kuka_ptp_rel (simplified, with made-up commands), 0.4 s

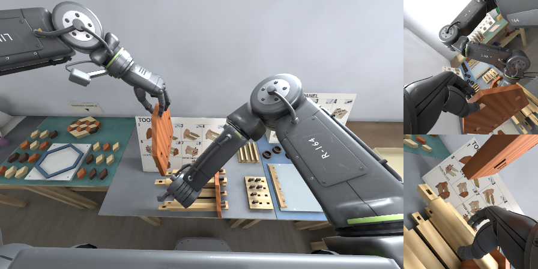R joints 95 -6 -127 118 46 -81 126, 350 52 185, 0 -14 -99, 99 17 -2, 48, tips 13 9 105, 20 70 106, 5 70 105, -9 34 55, -18 32 50. L joints 128 54 -114 112 -43 60 137, 424 129 473, 0 0 -100, -1 100 0, 9, tips 12 -27 105, 19 -48 106, 5 -48 106, -8 -34 49, -17 -32 45. Torso joints 922. Base. Camera 131 3 737, 63 1 -78, 2 -100 0

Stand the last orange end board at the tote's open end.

R: PTP_REL {A1 -4.06, A2 0.27, A3 -1.26, A4 -2.51, A5 -3.24, A6 -0.37, A7 -0.64}
R: GRIP(48.1)
L: PTP_REL {A1 -0.06, A2 0.03, A3 -0.07, A4 0.14, A5 -0.11, A6 -0.15, A7 0.02}
L: GRIP(0.0)
SET_torso({t1 1.1})
